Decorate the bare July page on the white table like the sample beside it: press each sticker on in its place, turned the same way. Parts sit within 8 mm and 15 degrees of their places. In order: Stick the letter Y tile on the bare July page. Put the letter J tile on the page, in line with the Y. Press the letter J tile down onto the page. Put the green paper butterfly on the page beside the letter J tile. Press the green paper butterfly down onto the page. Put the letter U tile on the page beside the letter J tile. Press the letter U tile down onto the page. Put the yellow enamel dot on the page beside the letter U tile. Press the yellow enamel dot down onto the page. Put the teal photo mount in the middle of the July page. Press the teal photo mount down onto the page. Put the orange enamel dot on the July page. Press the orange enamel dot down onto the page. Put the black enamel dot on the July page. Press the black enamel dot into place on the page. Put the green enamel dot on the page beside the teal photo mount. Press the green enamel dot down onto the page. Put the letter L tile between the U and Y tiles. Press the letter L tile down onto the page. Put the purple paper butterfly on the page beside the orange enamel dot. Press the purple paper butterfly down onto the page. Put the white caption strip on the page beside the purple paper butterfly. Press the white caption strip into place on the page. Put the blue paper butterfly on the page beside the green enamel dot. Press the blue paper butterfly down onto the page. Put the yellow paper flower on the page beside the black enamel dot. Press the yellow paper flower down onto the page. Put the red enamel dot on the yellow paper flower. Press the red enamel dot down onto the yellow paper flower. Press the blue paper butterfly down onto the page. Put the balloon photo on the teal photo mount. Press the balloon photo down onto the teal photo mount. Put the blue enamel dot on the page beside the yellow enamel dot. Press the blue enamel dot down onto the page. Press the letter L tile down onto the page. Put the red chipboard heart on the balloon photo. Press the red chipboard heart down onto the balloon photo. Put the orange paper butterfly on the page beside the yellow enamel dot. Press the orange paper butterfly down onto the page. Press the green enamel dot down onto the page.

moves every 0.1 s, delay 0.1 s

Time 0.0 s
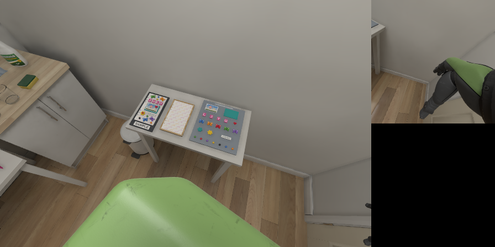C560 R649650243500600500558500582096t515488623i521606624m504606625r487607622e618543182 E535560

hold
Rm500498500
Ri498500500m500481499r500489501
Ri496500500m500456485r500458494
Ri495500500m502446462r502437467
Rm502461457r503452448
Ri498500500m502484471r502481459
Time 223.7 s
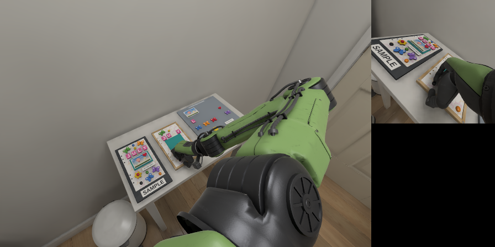C548 R497656334490599492422498563013t517527607i518566608m507543574r490540566e580565330 E449548

R501501500
R502501499i500500499
hold
Rt500499500
Rt500499500
hold
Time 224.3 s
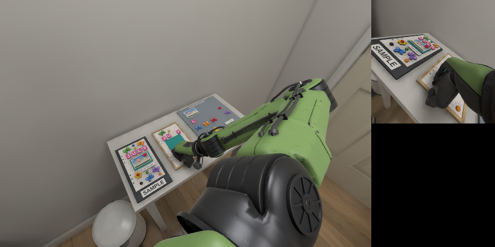C548 R497657334490599492422498563013t518527607i517567608m507543574r490540566e581566329 E449548

hold
R499500501t500500501
R498500502t499500501
R498498502500500499500
R499496501500501498500
R499495500499503497500t500501499
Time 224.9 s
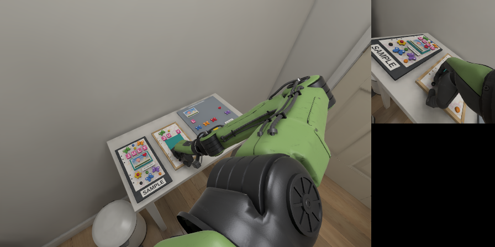C548 R497656335492599492423499564012t517527607i518566607m507543574r490540566e579563331 E449548

R499495499499505498500
R499494500501504498500
R500494500502502497500
R500496499502501498500
hold
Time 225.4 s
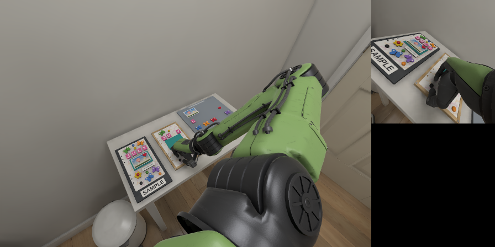C548 R497653335495600493426501568011t517528606i518566607m507543574r490540566e575559335 E449548

hold
R500499500
R499496500e497493503
R499489500e497487502
R500481500e498481502
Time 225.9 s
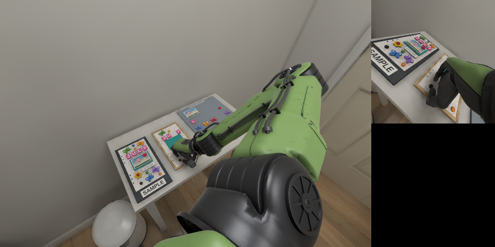C548 R497653335495600493427501568011t517528606i518566607m507543574r490540566e574560335 E449548

R501475500500500500500e497476502
R501473500e496474503
R501473500e497475503
R502475500e499477501
R502477500e500479500
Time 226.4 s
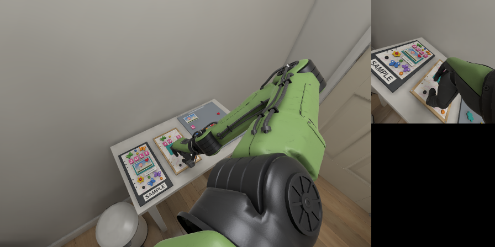C548 R496652334496600494427501568011t517528606i518566607m507543574r490540566e573557336 E449548

R502477500e501479499
R502477500e500478500
R502479501e502480498
R502485501e505486496
R501493500
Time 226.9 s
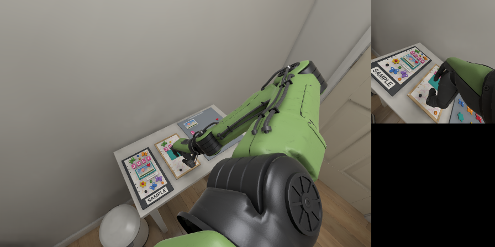C548 R497653335496600493427501568011t517528606i518566607m507543574r490540566e573559336 E449548

hold
hold
hold
hold
R502499502502501498500t501501500
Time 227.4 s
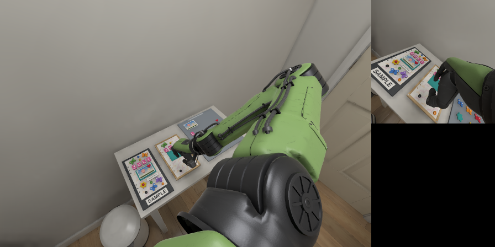C548 R497653335495600493427501568011t517528606i518566607m507543574r490540566e575559335 E449548

R506498504503503496500t500502499i500498499m500500499
R513503509505506494500t500502500i500498500m500501500
R521509515505509492500t500502500i500498500
R529516520504510492500t500501501i500499501
R533522522503509492500t500501500i500498500
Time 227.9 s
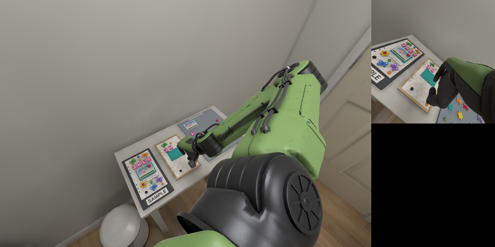C548 R506656341506600501436504576008t517530606i518564607m507544574r490540566e574559335 E449548

R536526522502508493500t500499500i500500501
R536527522500507495500t500499500
R536528521498506498500
R535527520497505501500i500500499
R532524516496504503500
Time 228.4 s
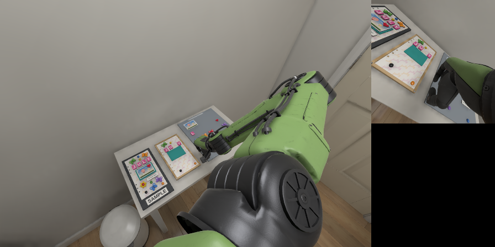C548 R526671353513599498446509584009t517530606i518564608m507544574r490540566e581564329 E449548

R527520512496502504500
R517514507496501504500
R509508504498501503500
R504504501
R501501500500500500500
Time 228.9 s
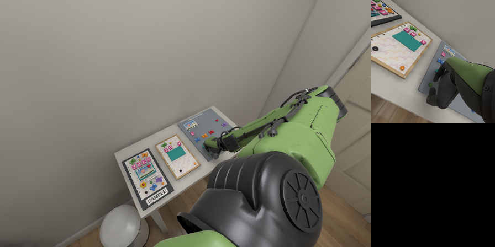C548 R535678356507599492448510585009t517530607i518564607m507544574r490540566e585569324 E449548

hold
hold
R497507504501498506500
R494513506503497511500
R496513504504498509500
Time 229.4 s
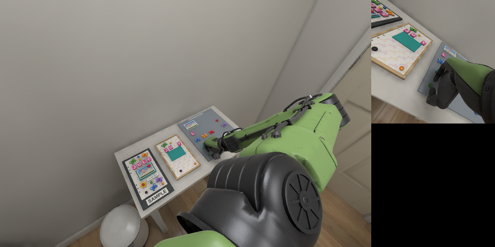C548 R534680357501600493446506584009t517530607i518564607m507544574r490540566e587571321 E449548

R498509501503499504500
R499506500502500502500
R499504500
R500502500
hold
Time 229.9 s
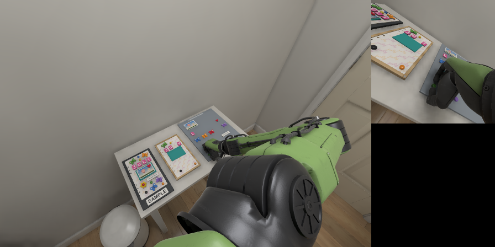C548 R533684358495600497444499583009t517530606i518564607m507544574r490540566e590582311 E449548

hold
Rt500504500i500496500
Rt500505500
Ri500496500
Ri500495500
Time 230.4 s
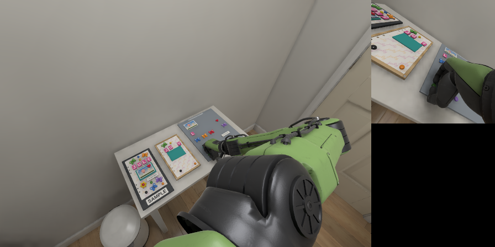C548 R533684358495600497445499583004t517534606i518560607m507544574r490540566e590582311 E449548

hold
Rt500496500i500495500
Rt500500499i500499499
Rt501503498i501497498m500500497r500500498
Rr500500497
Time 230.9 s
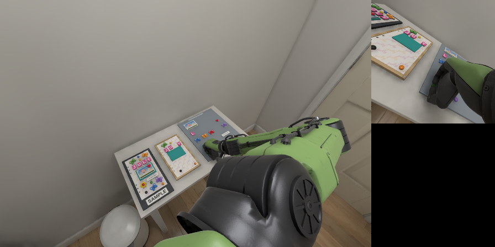C548 R533684358495600497445499583002t517534606i519557607m507544573r490540565e590582311 E449548

R500498500t501504499i501496499m500500497r500500497
R499495500499500499500t500504499i500495498m500500497r500500497
R499490500497500497500t500503499i500496498m500500497r500500497
R500487500496500495500i501497498m500500497r500500497
R499491500m500500497r500501498
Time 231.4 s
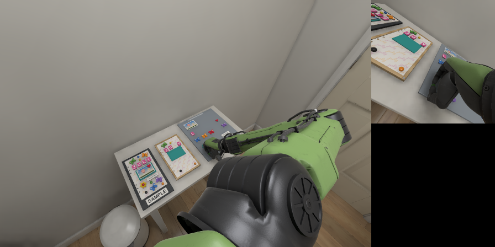C548 R533681358497600495445503583001t518534606i519556608m507544569r490540561e589578315 E449548

R499497500
hold
hold
R495495499501500498500
R488489498502500495500
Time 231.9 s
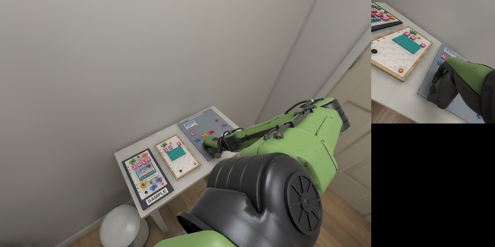C548 R533680358500600493445505583001t518534606i519556608m507544566r490541559e587573320 E449548

R480481496503500494500
R473475494504500494500
R467470490505499495500
R464467488506499497500t500504498i500496498r500501499
R464467487505498500500m500500499r500501498
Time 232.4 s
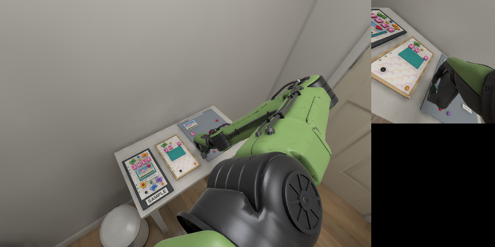C548 R517665354510600502445503583001t518534606i519556608m507544566r490542559e578562332 E449548

R464468486503497503500t500505498i500495498m500501498
R466473486500495505500i501496498m500501498r500501498
R470480487498494507500t500503499i501497499
R479489491496494506500m500499501r500500501
R489497495496495505500r500499502
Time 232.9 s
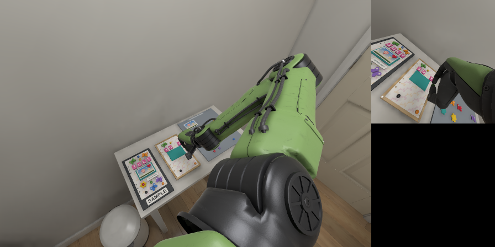C548 R501652348501600503438498578002t518534607i519556608m507545564r490543557e569554339 E449548

R496501498t500503498
R499501499499500501500
hold
hold
R499501500
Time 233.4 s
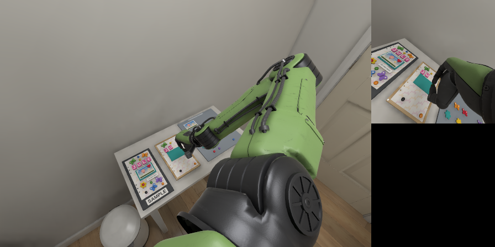C548 R499653347499600500436499577001t517534606i519556608m507544565r490542558e570555338 E449548

R500504500e500505500
R500511500e500511500
R500518500e500518500
R499525500e502523499
R499529500e505527496
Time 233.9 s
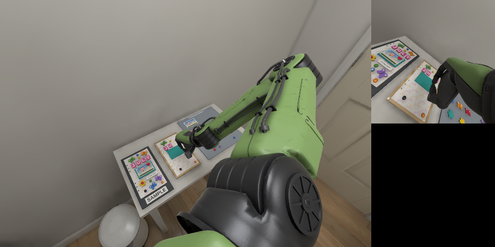C548 R500653347498600500436499577001t517534606i519556608m507544565r490542558e570555338 E449548

R499527500e504526497
R498525499e501523499
R497523499e499521501
R497524499e499521501
R497524499e499521500
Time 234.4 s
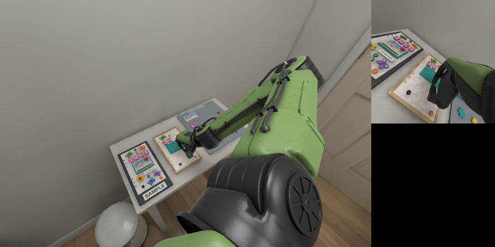C548 R500654347498600499436499577001t517534606i519556608m507544565r490542558e571556338 E449548

R498522500e498520501
R498516500e495516503
R498509499e496508502
Re499502501
hold
